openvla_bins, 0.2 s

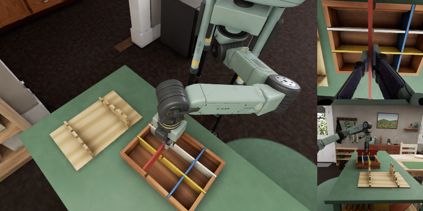R 30 119 654, 0 54 84, 78 52 -34, 5. Camera 1620, 1 -55 -84

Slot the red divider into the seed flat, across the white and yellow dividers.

130 137 141 128 130 132 0
